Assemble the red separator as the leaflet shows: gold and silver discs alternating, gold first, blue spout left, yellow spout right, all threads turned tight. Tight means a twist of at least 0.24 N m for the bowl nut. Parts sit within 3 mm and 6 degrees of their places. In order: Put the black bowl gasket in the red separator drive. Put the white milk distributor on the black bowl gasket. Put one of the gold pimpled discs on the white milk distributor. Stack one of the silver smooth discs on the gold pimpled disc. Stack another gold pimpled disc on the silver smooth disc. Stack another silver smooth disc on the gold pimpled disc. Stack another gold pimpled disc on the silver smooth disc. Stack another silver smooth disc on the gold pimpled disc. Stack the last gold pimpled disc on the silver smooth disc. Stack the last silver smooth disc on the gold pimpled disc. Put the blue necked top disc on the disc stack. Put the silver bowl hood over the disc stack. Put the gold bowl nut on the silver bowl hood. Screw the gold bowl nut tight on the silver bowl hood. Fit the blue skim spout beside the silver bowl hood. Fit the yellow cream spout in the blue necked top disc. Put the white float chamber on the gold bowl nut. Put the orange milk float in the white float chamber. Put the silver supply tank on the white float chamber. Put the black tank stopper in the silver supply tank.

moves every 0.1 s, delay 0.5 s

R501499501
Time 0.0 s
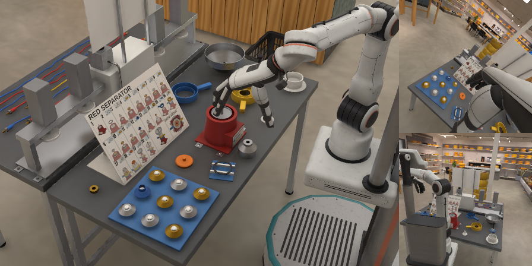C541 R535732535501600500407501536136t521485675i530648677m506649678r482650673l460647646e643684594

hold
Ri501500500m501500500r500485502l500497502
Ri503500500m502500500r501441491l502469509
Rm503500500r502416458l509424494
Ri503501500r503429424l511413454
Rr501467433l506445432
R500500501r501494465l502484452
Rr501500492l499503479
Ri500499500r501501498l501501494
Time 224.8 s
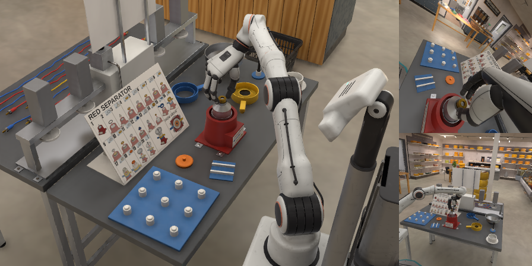C541 R523782629496600500412497453035t521538677i534594678m509594678r486557594l470556584e564721547

Ri500495500m500495500
Ri500495500m500500499
Ri500495500m500501499
Rt500506499i499499500m500497499
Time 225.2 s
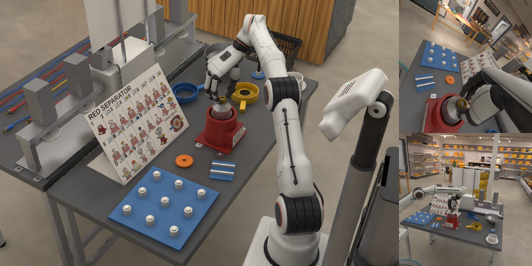C541 R523782629496600500412496453029t521538677i534589678m509589678r486557594l470556584e564721547

Rt501512498i499497499m500494499r500500497l500500498
Rt501512497i499497498r500500496l500500496
Rt501513497i499495498m500494498r500500496l501500496
Rr500500496l501501496
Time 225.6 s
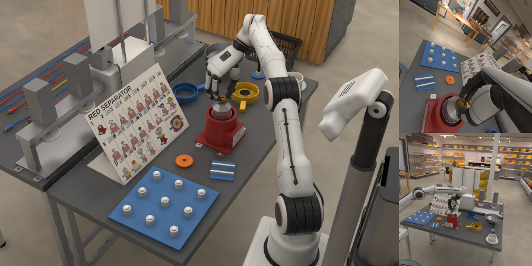C541 R523782629496600500412496452025t521538677i534583678m509586678r486557594l470556584e564721547

Rm500493497r500500496l501501496
Rr500500496
Rr500501496l500501497
R500500499500502500500r499501496l500501497
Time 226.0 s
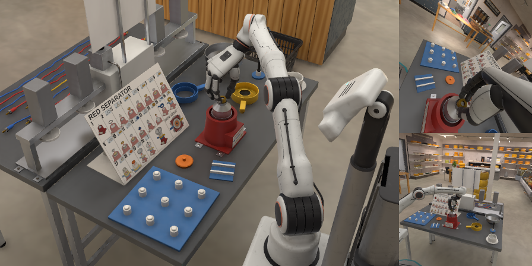C541 R523782629496600500412496453023t522540677i534582678m509585678r486557591l470556582e564721547

R500500499500512500500
R500499499501524500500t501514496i499495498m499493497r499501496l500501497
R500499499501531500500t501515496i499494498m499492497
R500499499501535500500t501517496i499493498m499491497r500502498l500501498
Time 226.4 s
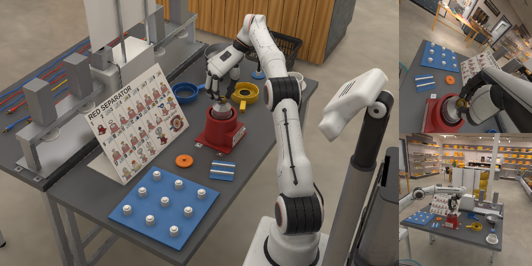C541 R523782629496600500412496453022t522540677i534582678m509585678r486557586l470557577e564721547

R500499499502538500500r500502499
R500499498503540500500i498494498r500502499
R500499498503539500500r499502499
R500500499502536500500
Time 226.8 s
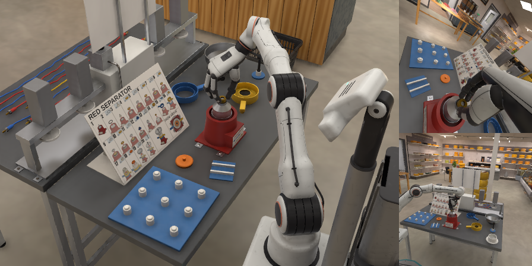C541 R523782629496600501403497475022t522540677i534582678m509585678r486558582l469558574e565714542

R500500499502534500500
R500500499502529499500
R500500498502525499500
R500500499502523499500
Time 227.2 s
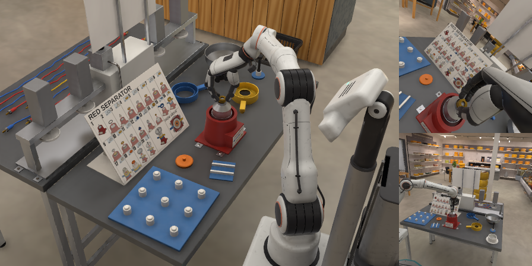C541 R523782629498600502405497532021t521541677i534581678m509585678r486560580l469559572e567699524

R501500499501521499500t501514496m500489495
R501500499501521499500
R501500498501521499500
R501500498501521498500
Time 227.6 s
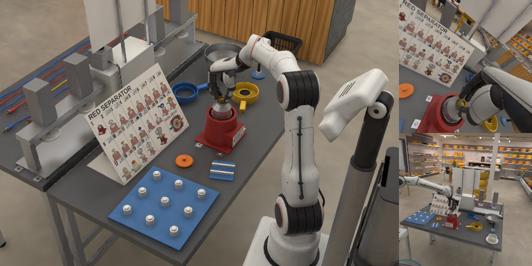C541 R523782629499600503431497572021t522542677i533582678m509586679r485561580l469559572e567692511

R501500499501521498500
R501500499501520499500
R501500499501520499500t499508498i499496498m499491496
R501500499500523499500t498503499i500498499m499494497r500499502l501499502
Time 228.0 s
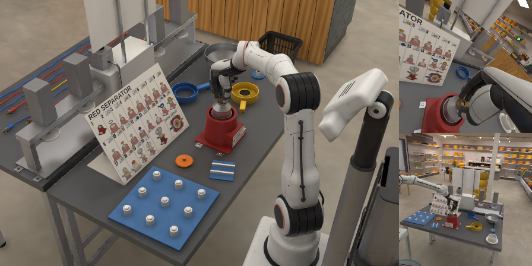C541 R523782629500600504458497591020t522542676i533582678m509586678r485561580l469559572e566689504

R501502499500527499500t500502500m499497499r500499504l501498504
R501502499501530498500t500502500m500496499r500499504
R501502499501531498500t501504499
R500502500500536499500t501505499i500499500m500495498
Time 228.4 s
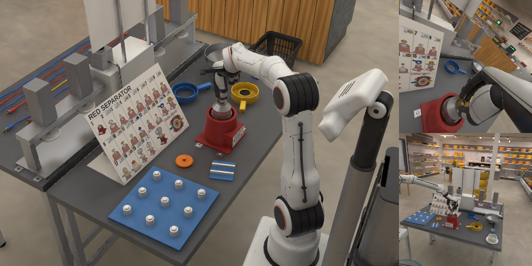C541 R523781629501600504487496599017t522544676i533580677m509584677r485561580l469559572e564689502

R500502500500541499500t501505499r500500499
R500502499500542499500t501506499i499498500m499494498l501501499
R500502498500541499500r500501498
R500503498499540499500t501505498i499498499m500493497r500501498l500501498
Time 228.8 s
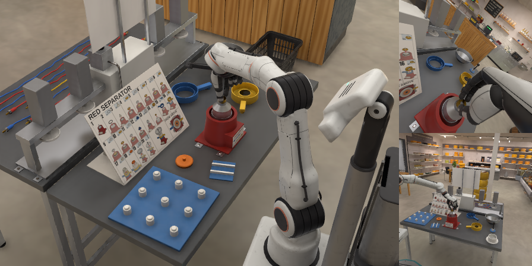C541 R523781629502600503528496596014t521547675i533579677m509584678r485559584l469557576e560690504

R499503499499537499500t501505498m500494497r500501497l500501498
R499503499499534499500l500501498
R499503498499532500500r500501498
R499504498499526501500
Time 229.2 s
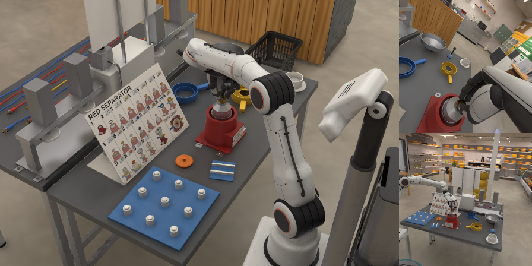C541 R524781629503600501577497564008t521551674i533578677m509584678r486559583l469558576e550696514

R499504498499514501500
hold
hold
R500499499500500500500
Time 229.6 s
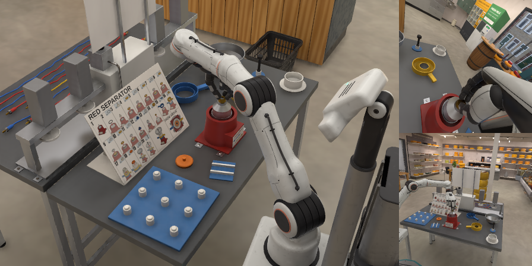C541 R524781629504600499599496515008t521552674i533579677m509584678r486560581l469559573e541710529

hold
hold
hold
R500499499
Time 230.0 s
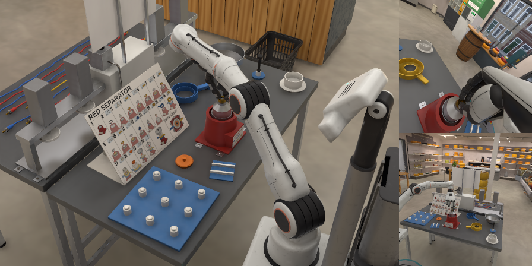C541 R524781629503600498600497497008t521552674i533579677m509584678r486561580l469559573e538718536

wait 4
Rt501503499i500498499m500495497
Rt501497501i500505501m500501499r500499502l501497503
Rt500489502i501512501m500508500r500497510l501497509
Rt500487503i501515502m500510501r500497512l501497510
Rt500486503m500509501
Rt500494501r500499504l501499503
Rt500499500i500501500m500501500r500499502l501500502
hold
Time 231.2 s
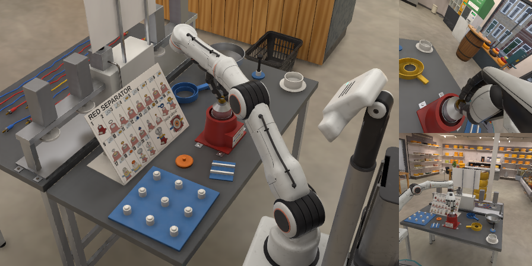C541 R524781629503600498600497497010t521552674i533581677m509584677r486560582l469557574e538718536

R501499499499492500500r500500501
R501500499499479500500
R500500498499471500500
R499500497500467500500
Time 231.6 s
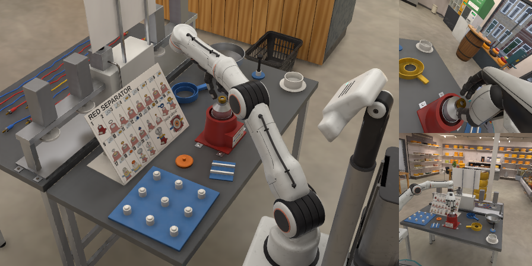C541 R524781629503600498600497497035t521538677i534594678m509594678r486557593l470555584e538718536

R499499498501463500500
R499498498501461500500
R500497499501460501500
R501498499500458501500
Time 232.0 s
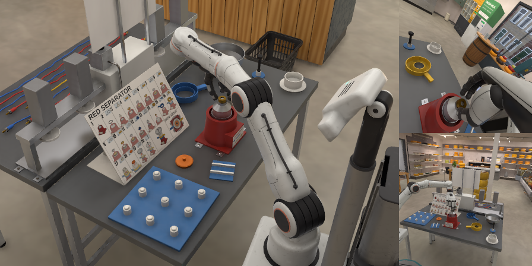C541 R524782629504600497598497517034t521539676i534594678m509594678r486557594l470555585e539714532

R501498498500459501500
R501499498501463501500
R501499498501468502500
R501499498500470502500
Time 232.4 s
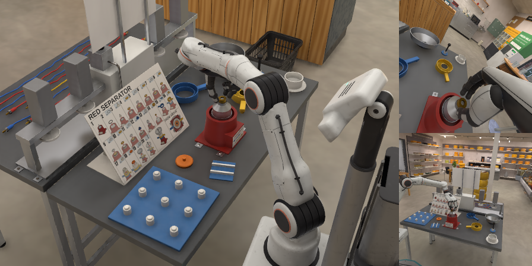C541 R523783629505600499574497567034t521539676i534594678m509594678r486557594l470555585e547700518

R501498498500472502500
R501498498500476502500
R501499499500479501500
R501499499500480501500
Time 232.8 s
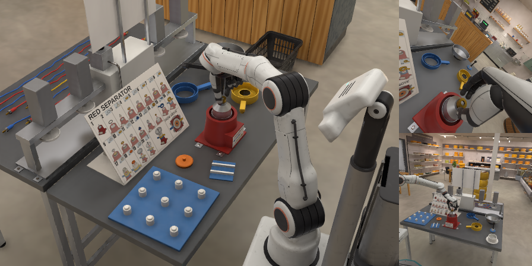C541 R523783629505600502524497597034t521539676i534594678m509594678r486557594l470556585e558691506

R500499499500481502500
R501499499500480502500
R501499499500479501500
R500499499500480501500
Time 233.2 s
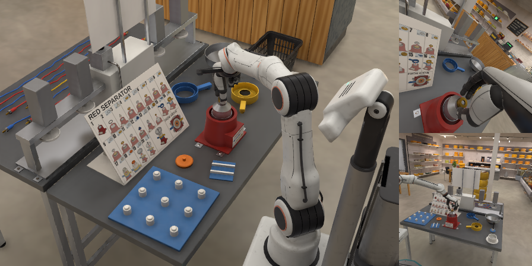C541 R523782629503600503485498599034t521539676i534594678m509594678r486557594l470556585e563689502

R500499499500479502500
R501499499499479502500
R501499500499479502500
R501500500500475501500
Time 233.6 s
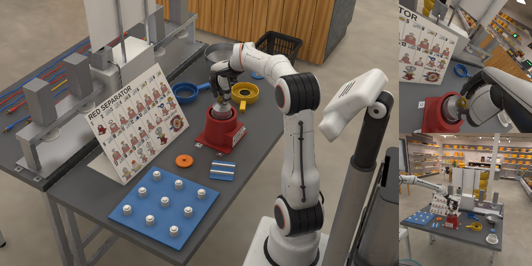C541 R523782629502600504456498590034t521539676i534594678m509594678r486557594l470556585e565689503

R501500499500470501500
R501499499499468501500
R501499499498466501500
R501500499498462501500
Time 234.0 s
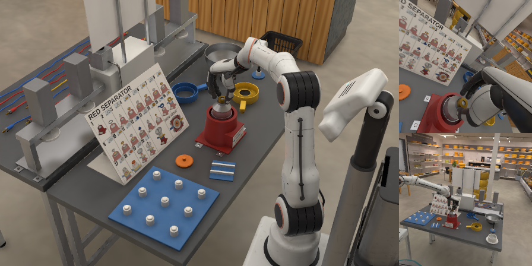C541 R523782629501600504430497572034t521539676i534594678m509594678r486557594l470556585e567691508

R501501499498460501500
R501500499498463501500
R501500499497466500500
R500500499497467500500
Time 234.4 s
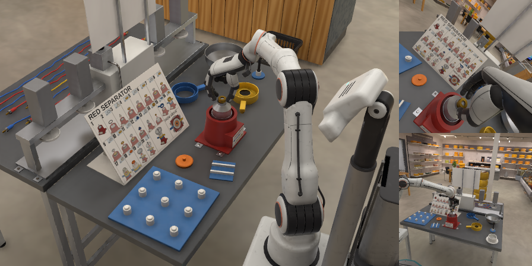C541 R523782629499600505406497534034t521539676i534594678m509594678r486557594l470556585e567695518

R499501499498479500500
R499500499498492499500
hold
hold
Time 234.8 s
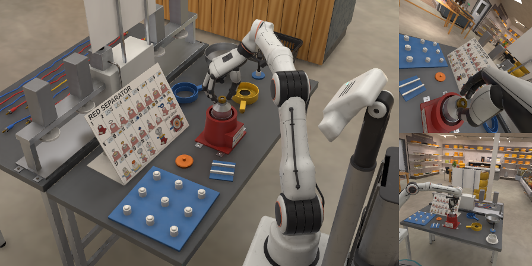C541 R523782629496600504403497477034t521539677i534594678m509594678r486557594l470556585e567708535

Ri500498500m500498500
Ri500494500m500495500
Rm500495500
Ri500494500m500495500
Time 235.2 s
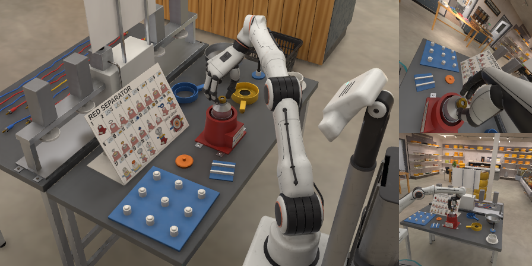C541 R523782629496600501412497453035t521538677i534594678m509594678r486557594l470556585e564720546

Ri500494500m500495500
Ri500494500m500495500
Ri500494500m500495500
Ri500498500m500499500
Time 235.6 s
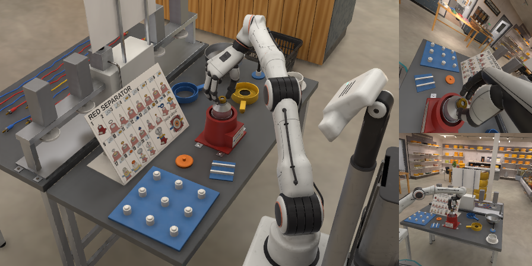C541 R523782629496600501412497453031t521538677i534590678m509591678r486557594l470556585e564721547

Rt501509498i499496498m500497498r500500499l500500499
Rt502518496i498493497m500493496r500500496l500500496
Rt502525493i498489496m499489495l501500496
Rr500500496l501501496
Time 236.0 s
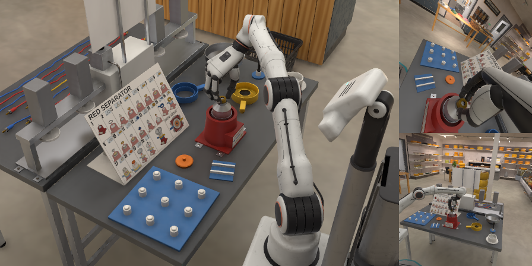C541 R523782629496600500412497453026t521538677i534584679m509586678r486557594l470556585e564721547

Ri498488496r500500496l501501496
Rm500489495r500500496
Rr500501496l500501497
Ri497489496r500501496l500501497
hold
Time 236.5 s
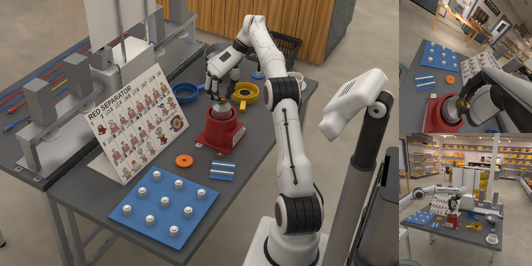C541 R523782629496600500412497453022t521540676i534582678m509585678r486557590l470556581e564721547

R500499498500505500500t503523494r499501496l500501497
R500499499501518500500
R500499499501529500500
R501499498501533501500m499489496r500502498l500501498
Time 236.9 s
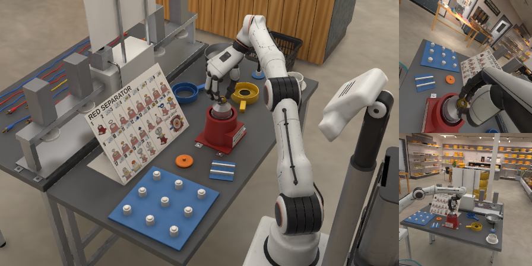C541 R523782629496600500412497453022t521540676i534582678m509585678r486557585l470557577e564721547

R501499499502536501500
R500498499502540500500
R500499498502540500500r499502499
R500499498503537500500
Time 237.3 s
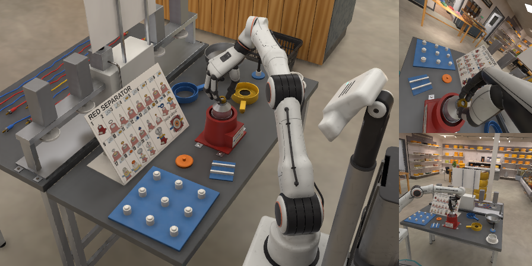C541 R523782629497600501405497470022t521540676i534582678m509584677r486558581l469558574e565716543

R500498498503535499500
R500498498502532499500
R500499498502527500500
R500499498502522499500
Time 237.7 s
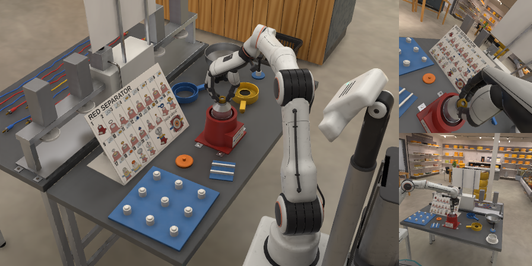C541 R523782629498600501403497525022t521540676i534582678m509585678r486560580l469559572e567701527

R501499498501521499500
R501499498501521499500
R500499498501521499500
R500498498501520499500
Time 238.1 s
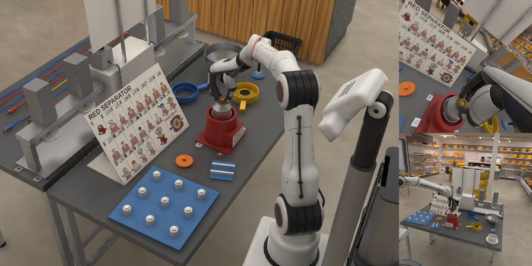C541 R523783629499600503428497569022t520541676i534582678m509585678r485561579l469559572e567692512

R500498498501520499500
R501498498501520498500
R501498498501520498500
R500498499501521499500
